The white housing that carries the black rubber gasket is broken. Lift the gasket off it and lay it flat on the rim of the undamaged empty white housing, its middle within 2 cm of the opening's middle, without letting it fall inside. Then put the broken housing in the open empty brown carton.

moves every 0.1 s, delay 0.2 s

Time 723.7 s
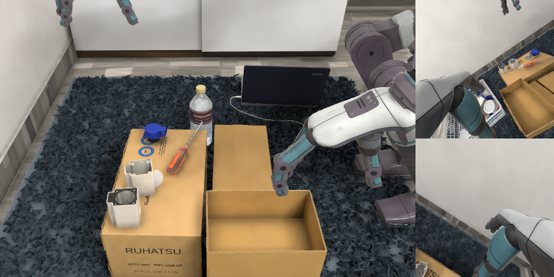C538 R442582462500600500400500499119t521487652i530630654m506630655e545578533 L547606364500600500600500501119t521513652i530370654m506370654e684541339

hold
Li499500500m500502500
Li497500500m500524498
R500500500 Li494500500m500554482
L500500500i493500499m502566454
Lm503546449
Lm502519464
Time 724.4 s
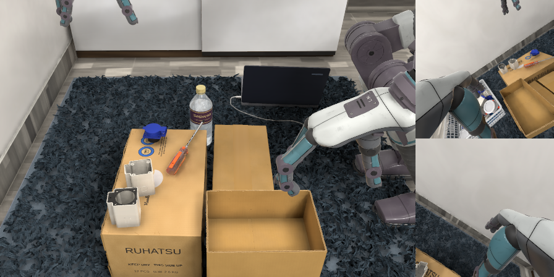C538 R442582462500600500400500499119t521487652i530630654m506630655e545578533 L547606364500600500600500501108t521514652i527370653m506399650e684541339

Lm501505486
Lm500502492
Li499501500
L494502503t500497501i500504501m500500496
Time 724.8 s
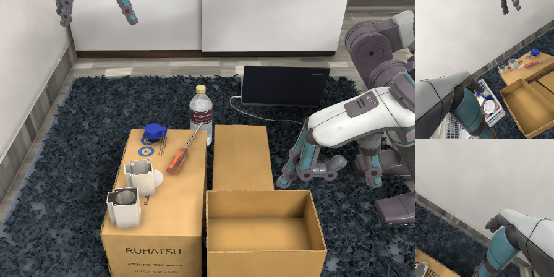C538 R442582462500600500400500499119t521487652i530630654m506630655e545578533 L547606364500600500600500501084t521514652i522374654m508445598e684541339

L485505508500499500500t500493501i500506500
L474508512t500490501i500507499
L465511515500498500500t500489501i500507499
L459513519500497500500t500490500i500508499
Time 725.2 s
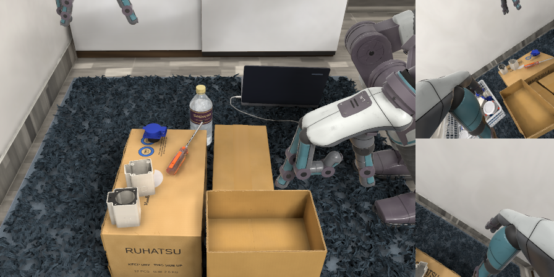C538 R442582463500600500400500499119t521487652i530630654m506630655e545578533 L544607366500600500600500501077t522510653i522381656m508446593e681544339

L456514521500496500500t500490500i500509500
L454514522500496500500t500489500i500510500
L453515523500495501500t500489500i500510500
L453515524500495501500t500490500i500511500
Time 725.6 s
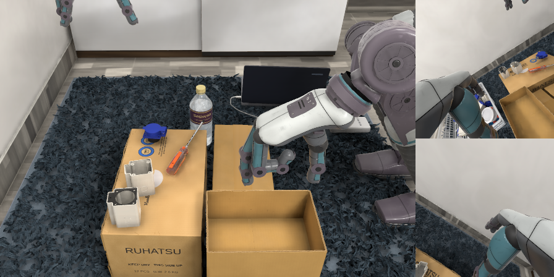C538 R442582462500600500400500499119t521487652i530630654m506630655e545578533 L527613373500600500600500505057t522497653i522392655m508446593e663560340

L453515524500495501500t500490500i500511500
L454514523500495501500t500490500i501511500
L455515523500495501500t500491500i501511500
L456515523500496500500t500490500i501511500
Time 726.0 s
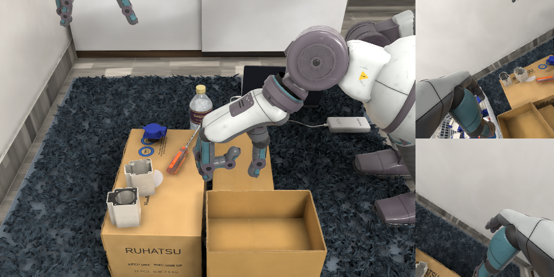C538 R442582462500600500400500499119t521487652i530630654m506630655e545578533 L507619383500600500599500513038t522484653i522405655m508446593e642576349

L456516523500496500500t500490500i500505500
L455517522500495501500t500489500i500505500
L455517522500495501500t500498499i500504499
L456518521500496501500t501488497i503516496m500500497
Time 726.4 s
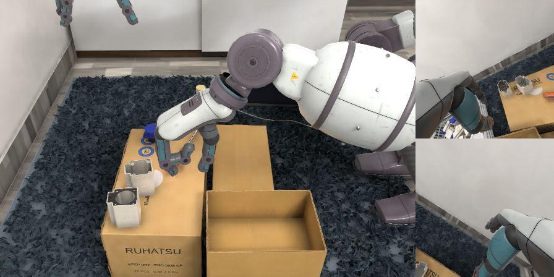C538 R442582462500600500400500499119t521487652i530630654m506630655e545578533 L488626393501600500598499519019t521472654i523418655m508446593e622587362

L459521520500497501500t500498500i500501500m500499500
L466528516500497501500t500497499i500501500m500500501
L474533511t501487497i501509497m500500498
L485533507500499501500t499501501i499496501m500500501
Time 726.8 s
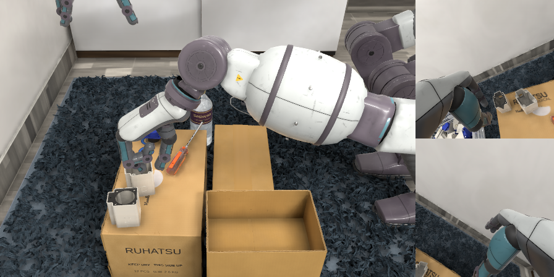C538 R442582462500600500400500499119t521487652i530630654m506630655e545578533 L469634402501600500597499525004t522462652i525428653m508446591e604593376

L495527502t500496500i500502500m500500499
L501518500t499508502i498490503m500500502
L502508499
hold
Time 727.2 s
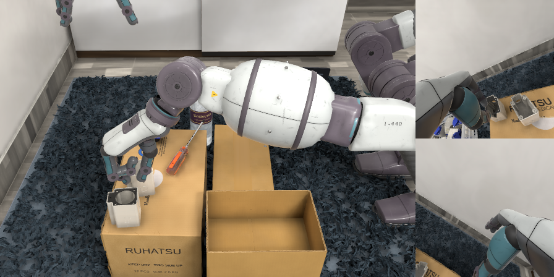C538 R442582462500600500400500499119t521487652i530630654m506630655e545578533 L461646406501600500596499527003t522459652i524426654m508446592e598595383

hold
hold
hold
hold
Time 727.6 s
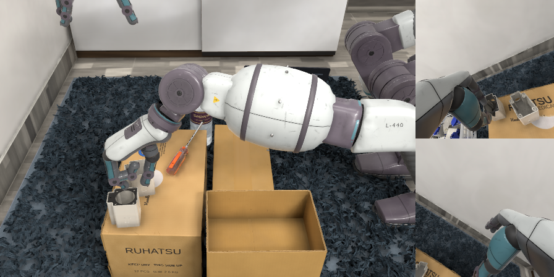C538 R442582462500600500400500499119t521487652i530630654m506630655e545578533 L462648406500600500596500527010t521463653i523421655m509446593e599595383

L501500499
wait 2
L499502500
L498508501
L497514501
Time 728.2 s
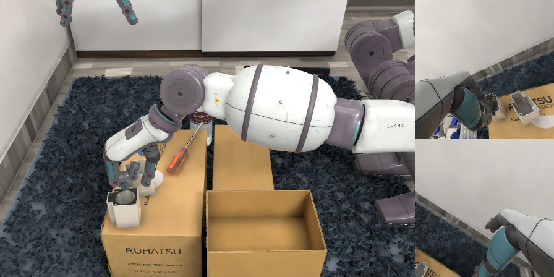C538 R442582462500600500400500499119t521487652i530630654m506630655e545578533 L462648405500600500596500527010t521464653i523421655m509446593e599595383

L498517501e498500502
L499518500e499500501
L500515500e500501502
L500512500e500501503
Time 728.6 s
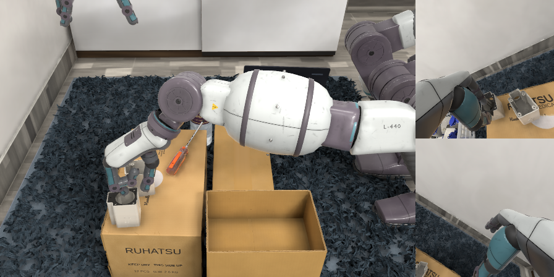C538 R442582462500600500400500499119t521487652i530630654m506630655e545578533 L461653406500600500596500527010t521464653i523421655m509446593e598595384

L500507500e500501502
Le500500501
hold
hold
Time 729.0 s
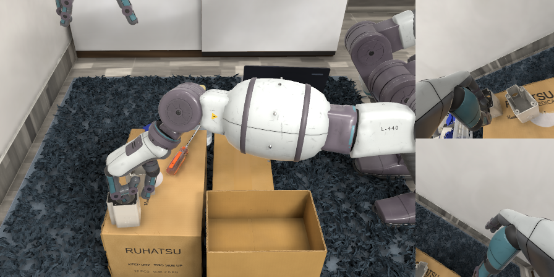C538 R442582462500600500400500499119t521487652i530630654m506630655e545578533 L461659406500600500596500527010t521464653i523421655m509446593e598595385

hold
hold
hold
L499499501
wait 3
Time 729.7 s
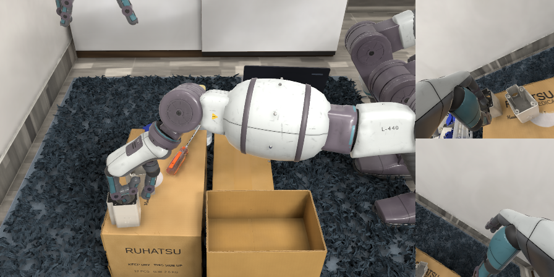C538 R442582462500600500400500499119t521487652i530630654m506630655e545577533 L461658406500600500596500527010t521464653i523421655m509446593e598595385

Lt500497500i501505500
Lt500495500i501506500
Li501506500
Lt500496500i501506500
Lt500496500i501506500
